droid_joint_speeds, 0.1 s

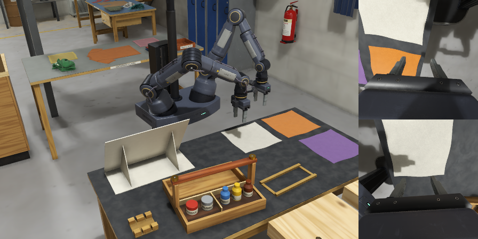R joints -31 62 26 84 -43 61 -9, 389 153 146, 1 0 -100, 100 -9 1, 66. L joints 20 13 -12 122 -24 36 -106, 314 385 147, 0 0 -100, -100 4 0, 66. Torso joints 590. Base. Camera 1616 -1028 1060, -74 47 -48, 56 83 -4

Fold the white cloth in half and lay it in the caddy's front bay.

[-0.04, 0.03, 0.02, -0.02, -0.01, 0.01, -0.03, 0.40, -0.01, 0.00, 0.00, 0.00, -0.01, 0.00, 0.02, 0.40, 0.000, 0.004, 0.000, -0.07]
